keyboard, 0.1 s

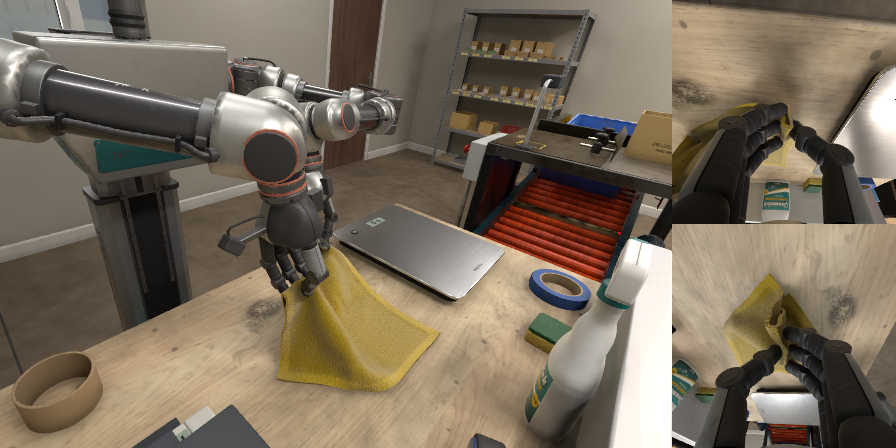R -25 316 409, 17 98 8, -73 8 68, 4, tips 0 -11 146, 23 8 147, 0 11 147, -23 7 147. L -3 365 618, 22 95 -20, 67 0 75, 4, tips 0 12 145, 23 -6 146, 0 -10 147, -23 -7 146. Camera 445, 4 46 89, 100 -8 0

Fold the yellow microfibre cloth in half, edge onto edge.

R> a4 f1 w6 i1 j1 x4 L> a8 f10 w8 x4
